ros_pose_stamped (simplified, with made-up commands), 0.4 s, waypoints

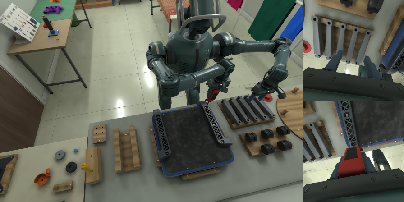R 293 79 254, 1 0 -100, 1 -100 0, 42. L 364 326 222, 0 0 -100, 1 -100 0, 60. Base. Camera 766 -365 968, -57 8 -82, 19 98 -3
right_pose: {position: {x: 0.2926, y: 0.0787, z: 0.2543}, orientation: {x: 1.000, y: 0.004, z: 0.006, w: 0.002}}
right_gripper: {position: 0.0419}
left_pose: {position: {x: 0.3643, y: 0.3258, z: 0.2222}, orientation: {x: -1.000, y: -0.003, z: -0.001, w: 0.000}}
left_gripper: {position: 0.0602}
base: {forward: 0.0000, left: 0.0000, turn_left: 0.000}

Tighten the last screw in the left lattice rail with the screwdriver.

right_pose: {position: {x: 0.2926, y: 0.0787, z: 0.2468}, orientation: {x: 1.000, y: 0.005, z: 0.005, w: 0.003}}
right_gripper: {position: 0.0319}
left_pose: {position: {x: 0.3648, y: 0.3259, z: 0.2220}, orientation: {x: -1.000, y: -0.003, z: -0.001, w: 0.000}}
